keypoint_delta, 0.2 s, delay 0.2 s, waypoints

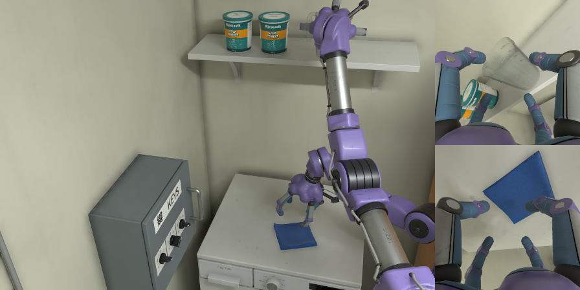R 238 1147 1397, -27 95 15, -93 -22 -29, 100, tips 0 -60 179, 60 0 179, 0 60 179, -60 0 179. L 342 456 1457, 22 27 94, 97 7 -25, 118, tips 0 69 179, 69 0 179, 0 -68 179, -69 0 179. Camera 2087, -3 51 86, 100 6 0

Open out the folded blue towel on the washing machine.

R499500501506500501498500497t500500500i501500500m500501500r499500500 L480498430504505499496503501t500500500i500499501m500499500r500500500
